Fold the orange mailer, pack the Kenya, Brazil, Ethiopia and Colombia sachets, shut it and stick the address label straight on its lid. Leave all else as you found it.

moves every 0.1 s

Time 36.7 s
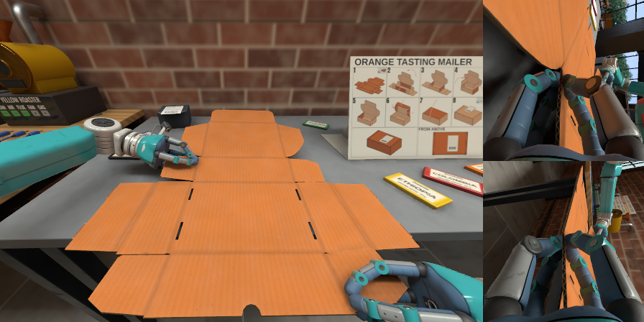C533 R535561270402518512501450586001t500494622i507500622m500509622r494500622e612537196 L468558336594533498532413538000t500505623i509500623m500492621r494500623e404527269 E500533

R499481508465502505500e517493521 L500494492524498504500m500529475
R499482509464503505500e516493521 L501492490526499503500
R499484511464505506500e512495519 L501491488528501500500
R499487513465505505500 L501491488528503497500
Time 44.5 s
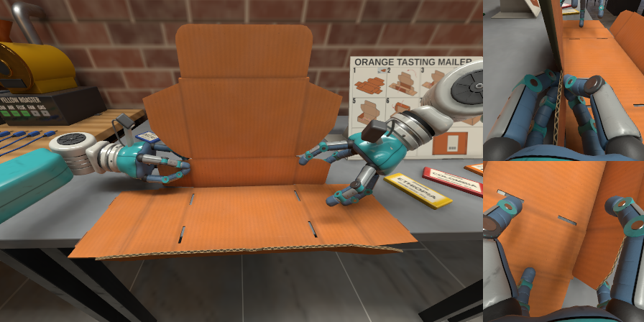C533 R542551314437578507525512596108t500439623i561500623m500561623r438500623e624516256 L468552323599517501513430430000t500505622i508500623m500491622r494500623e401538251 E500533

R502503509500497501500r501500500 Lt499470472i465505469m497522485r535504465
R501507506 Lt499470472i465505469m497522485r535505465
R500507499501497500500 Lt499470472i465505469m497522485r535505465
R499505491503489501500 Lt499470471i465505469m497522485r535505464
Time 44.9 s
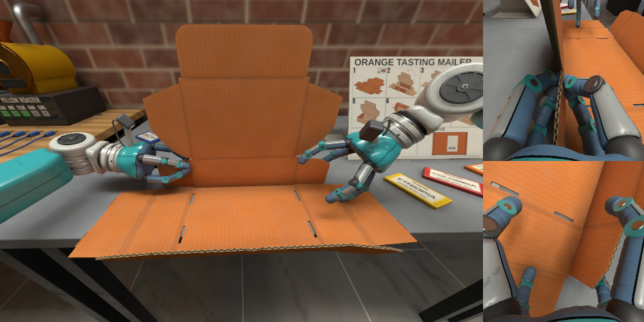C533 R543553316437577505522512597108t500439623i561500623m500561623r440500623e623517258 L468552323598517502513430430000t500505622i508500623m500491622r494500623e401538251 E500533

R497504485505479503500 Lt499470471i465505469m497522485r535505464
R497503480506473504500 Lt499470471i465505469m497522485r535505464
R499502479506469505500r494500500 Lt499470471i465505469m497522485r535505464
R501502481503467506500r493500500 Lt499470471i465505469m497522485r535505464
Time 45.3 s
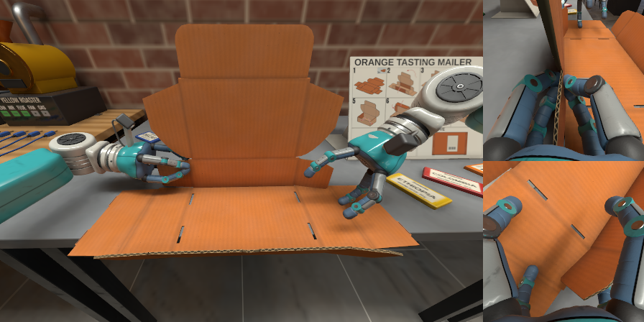C533 R543553309435575488484502599111t500439623i561500623m500563623r445500623e622516259 L468552323598517502513430430000t500505622i508500623m500491622r494500623e401538251 E500533

R503501483501466506500r491500500 Lt499470471i465505469m497522485r535505464
R504501486499466506500m500496500r489500499 Lt499470471i465505469m497522485r535505464
R505501488497465505500r487500499 Lt499470472i465505470m497521486r535505465
R505501491496468503500m500495501r486500498 Lt499470472i465505470m497521486r535505465
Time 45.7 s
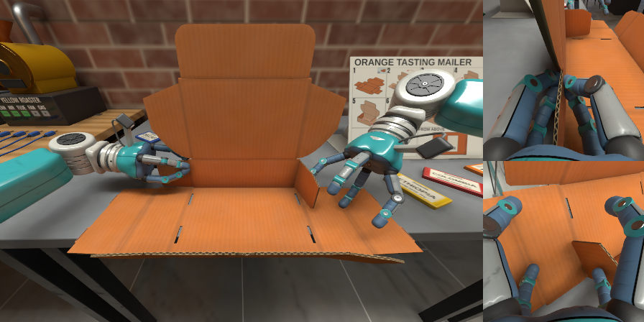C533 R545552303444571457439500579109t500439623i561500623m500561623r446500624e616515267 L468552323598517502513430430000t500505622i508500623m500491622r494500623e401538251 E500533

R504501493497476502500m500497501r484500498 Lt499470472i465505470m497521486r535505465
R499503498500503500500r484500497 Lt499470472i465506470m497521486r535505465
R494504503501531498500r483500496 Lt499470472i465506470m497521486r535505465
R492505508502547497500m500501500r482500496 Lt499470471i465506470m497521486r535505465
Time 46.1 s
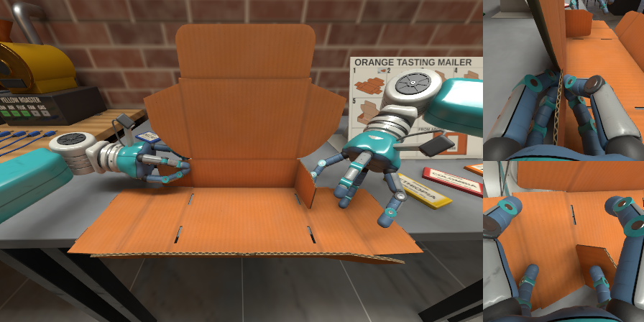C533 R544552303443571458441500581105t500439623i561500623m500557624r445500624e617515266 L468552323598517502513430430000t500505622i508500623m500491622r494500623e401538251 E500533

R494503511501549497500m500503500r481500496 Lt499470471i465506470m497521486r535505465
R505495508500535499500r479500495 Lt499470471i465506470m497521486r535505465
R517486502500520500500r479500495 Lt499470471i465506470m497521486r535505465
R527480489500505501500r484500495 Lt499470471i465506470m497521486r535505465
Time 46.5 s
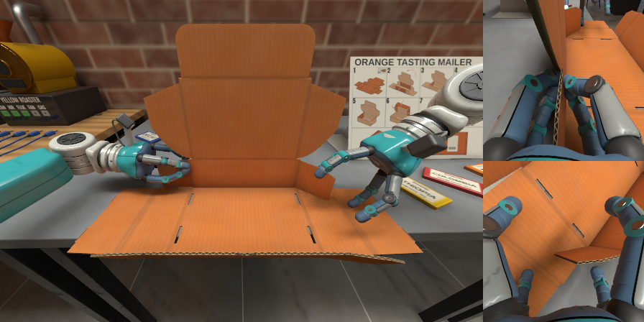C533 R546550307433574493489500599107t500439623i561500623m500560624r430500621e627515254 L468552323598517501513430430000t500505622i509500623m500491622r494500623e401538251 E500533

R529478474501494500500r501500500 Lt499470471i465506470m497521486r535505465
R516490457508480497500r511500503 Lt499469471i465506470m497521486r535505465
R497505449515471495500r513500503 Lt499469471i465506470m496521486r535505465
R483514465514477495500 Lt499469471i465506470m496521487r535505465
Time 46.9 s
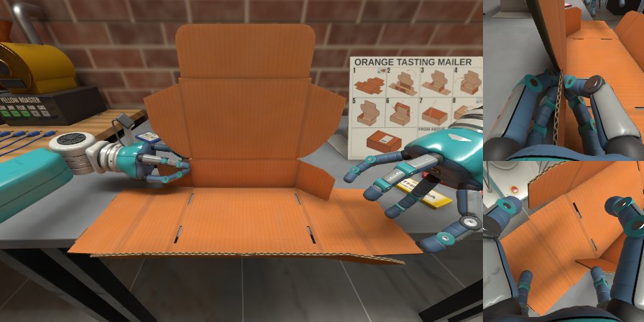C533 R552547290438577486464489593108t500439623i561500623m500560624r434500622e635509245 L468552323598517502513430430000t500505622i509500623m500491622r494500623e401538251 E500533

R478518486510488496500r505500501 Lt499469471i465506470m496520487r535505465
R483517499506498499500 Lt499469471i466506470m496520487r535505465
R491513504502507501500 Lt499469471i466506470m496520487r535505465
R496506509497522505500 Lt499469471i465506470m496520487r535505465
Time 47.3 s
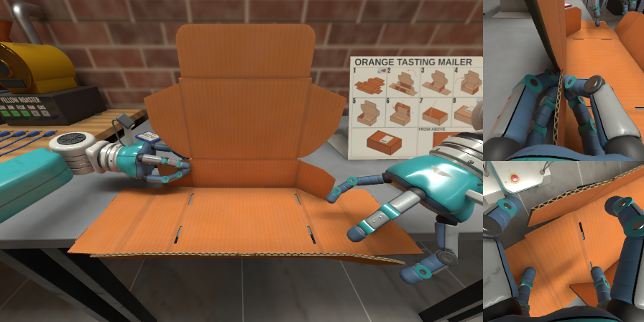C533 R546554288441581490459481589107t500439623i561500623m500560624r441500623e631515245 L468552323598517502513430430000t500505622i509500623m500491622r494500623e401538251 E500533

R497501513493535508500 Lt499469471i466506470m496520487r535505465
R498501514493540509500r497500500 Lt499469471i466506470m496520487r535505465
R499500514495540508500r495500500 Lt499469471i466506470m496520487r535505465
R501500513497539508500r494500500 Lt499469471i466506471m496520487r535505465
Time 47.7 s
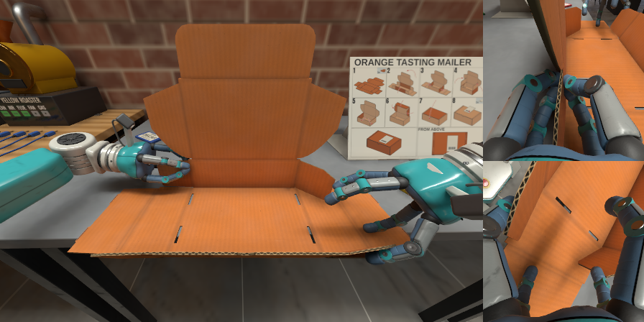C533 R545553294437575519513486598108t500439623i561500623m500560624r444500623e632519235 L468552323598517502513430430000t500505622i509500623m500491622r494500623e401538251 E500533

R502500512499538507500r493500500 Lt499469471i466506471m496520487r535505465
R504501511500536506500r492500500 Lt499469471i466506471m496520487r535505465
R503500510500532506500t500502501r491500500 Lt499469471i466506471m496520487r535505465
R494502508497513501500r490500500 Lt499469471i466506471m496520487r535506465
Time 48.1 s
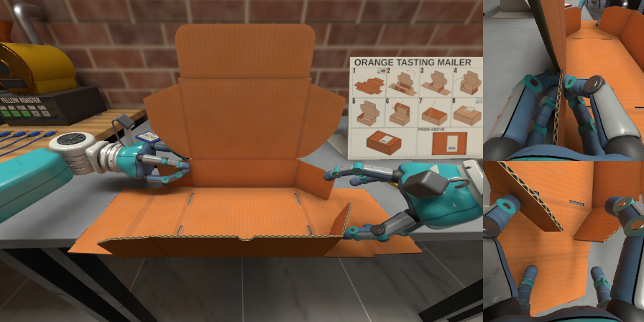C533 R547553299449571549561489579109t500438623i561500623m500560624r443500624e624531224 L468552323598517502514430430000t500505622i509500623m500491622r494500623e401538252 E500533

R482503506495493497500t500503501r490500499 Lt499469470i466506470m496520487r535506465
R474505505494482494500t500502500 Lt499469470i466506470m496520487r535506465
R471507503494479494500r494500499 Lt499469470i466506471m496520487r535506465
R469509502494478495500r500500501 Lt499469470i466506471m496520487r535506465
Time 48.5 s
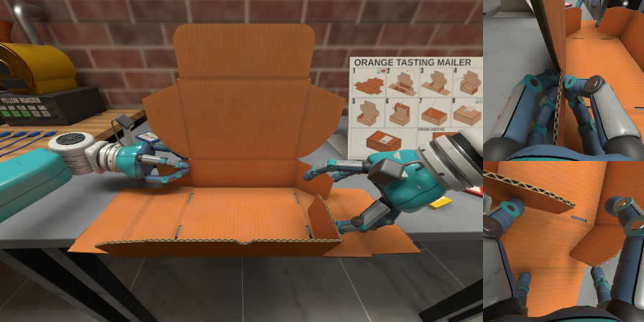C533 R539553301450580532542490590105t500442624i561500623m500560624r427500620e621529241 L467552323598518502514430430000t500505622i508500623m500491622r494500623e401538251 E500533

R469510501494477495500r508500503 Lt498469470i466507471m496520487r534506465
R469510500495478496500t500497500r518500507 Lt498469470i466507471m496520487r534506465
R471508501497479498500t500501500i495500501m500496500r522500510 Lt498469470i466507471m496520487r534506465
R474504502498486500500t500505500i489500501m500490501r531500513 Lt498469470i466507471m496520487r534506465
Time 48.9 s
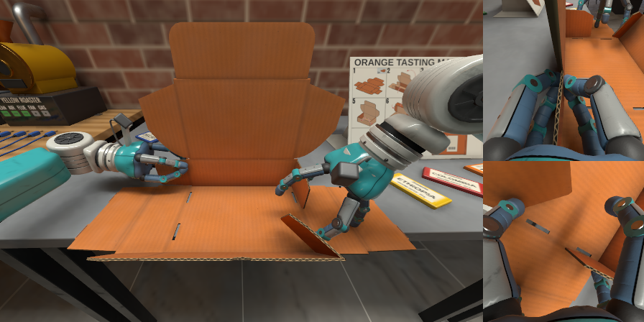C533 R529555300456589509512495599105t500442624i560500623m500561623r408500611e613525259 L466552324598518502514431429001t500505622i508500623m500491622r495500622e400538251 E500533

R478501504499494502500 L506500498t499469470i467509471m497523484r533500467
R486497502 Lt500474479i463500466m500532470
R499498499500498504500t500501500i496500500m500495500r522500506
R511495500499495504500t500502500i496500500m500495500r514500502 Lm500531472r534500467
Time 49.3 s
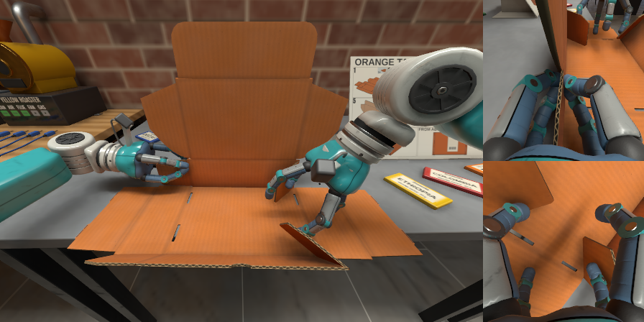C533 R524555301455589505506497600089t500448624i550500624m500550624r440500625e609525263 L467552323598517502514430430000t500505622i508500623m500491621r494500622e401538251 E500533

R520493501497493503500t500502501i495500501m500495500r512500501
R529492501498495505500t500499500i499500500m500501500r507500499
R536491501499498508500t500496500i504500500m500505500r502500499
R538489499500499509500t500495500i507500500m500508500r497500499
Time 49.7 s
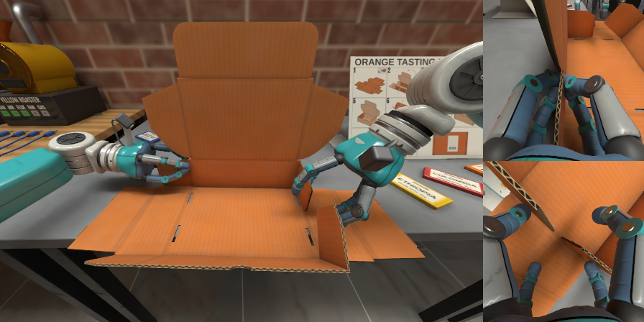C533 R536552301448586500499500600087t500448624i548500624m500548624r451500625e619521257 L468552323598517502513430430000t500505622i508500623m500491621r494500622e401538251 E500533

R534489498500500509500t500493500i512500499m500512499r490500499
R520493498t500493499i510500499m500510499r490500499
Ri507500499m500507499
R500499500500500500500r496500499
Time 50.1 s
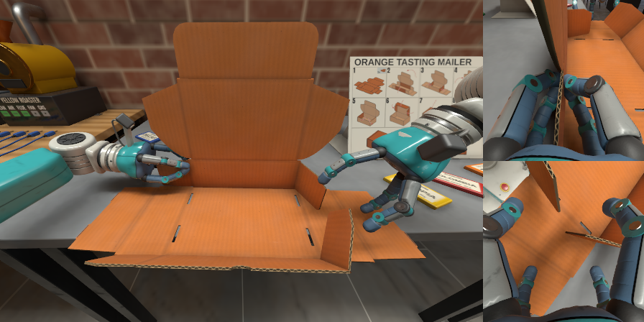C533 R545549301441581500499500600106t500440623i559500624m500559624r441500624e626518250 L468552323598517501513430430000t500505623i508500623m500492621r494500622e401538251 E500533

R500499500
R502498498499502501500t500499500i502500500m500502500r498500500 Lt500473478m500530474
R508496486494510507500t500494500i507500500m500507500r494500500
R515495473489519512500r494500500
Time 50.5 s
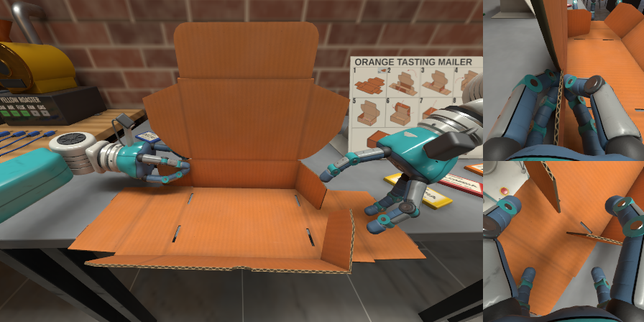C533 R547548298438578500505504600112t500437623i563500624m500563623r437500623e628519245 L468552323599517501513430430000t500505622i508500623m500492621r494500622e401538251 E500533

R519494467487524515500
R519493467487524515500
R519493468487524515500
R519494468487523515500
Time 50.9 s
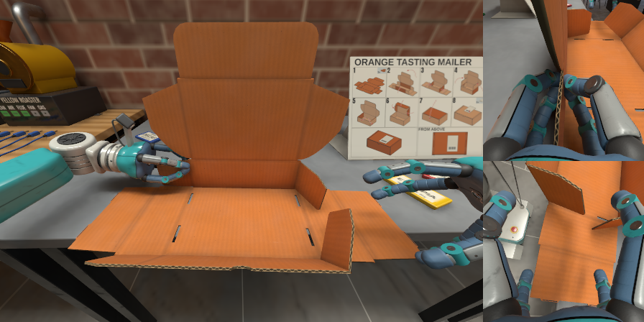C533 R554545285424564511537528588121t500433623i567500623m500567623r433500623e636517219 L468552323598517501513430430000t500505623i508500623m500492621r494500622e401538251 E500533

R518500466488523516500
R515508465490522517500
R509522467494517517500
R503535471499512517500e460519443
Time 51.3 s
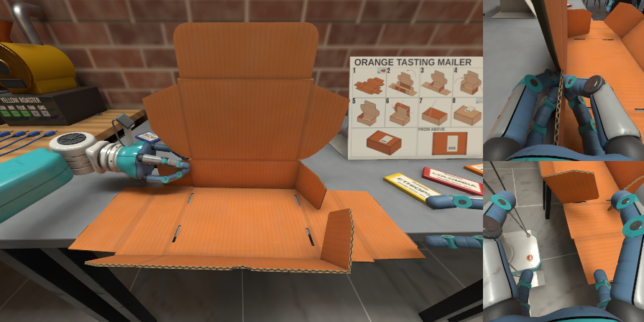C533 R560549271416546528551552568121t500433623i567500623m500567623r433500623e631516188 L468552323598517501513430430000t500505623i508500623m500491621r494500622e401538251 E500533

R500542474502509516500e453525454
R498543477503507515500e454524468 Li463501466m500530475r534501466
R497545483503505514500e459525485
R495546489502503513500e465527500
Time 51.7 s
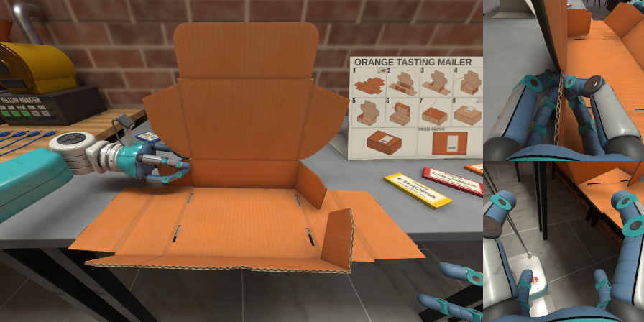C533 R561568262411523540545562564121t500433623i567500623m500567623r433500623e611527173 L468552323598517501513430430000t500505623i508500623m500492621r494500622e401538251 E500533

R493546496501501512500
R493543503500500510500 Lt500473477i463501466m500529475r534501466
R495526513500500506500 Li463501466r534501466
R497507522 Li463501465r534501465
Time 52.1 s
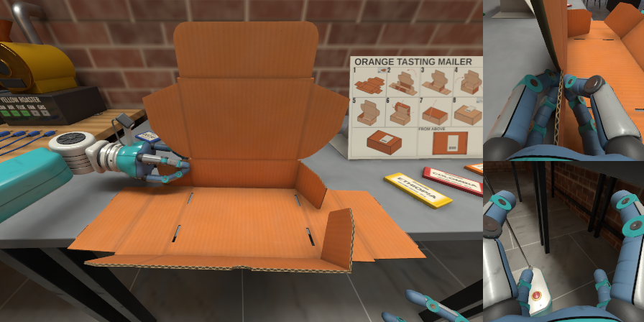C533 R558584264410509542537567564121t500433623i567500623m500567623r433500623e602538181 L468552323598517501513430430000t500505622i508500623m500492621r494500622e401538251 E500533

R498500526 Li463501465r534501465
R498498524 Li463501466r534501466
R499490515 Li463501466r534501466
R501481505 Li463501466r534501466
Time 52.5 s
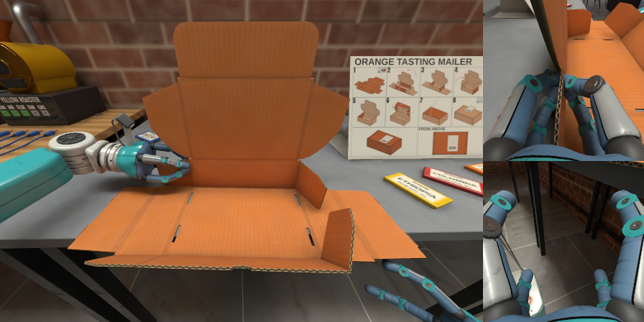C533 R557583273410509542537567564121t500433623i567500623m500567623r433500623e602540188 L468552323598517501513430430000t500505622i508500623m500492621r494500622e401538251 E500533

R503473500500500501500 Li463501466m499529476r534501466
R503467500500500502500 Li463502466r534501466
R500465501500501503500 Li463502466r534502466
R496463501500501504500 Li463502465r535502465
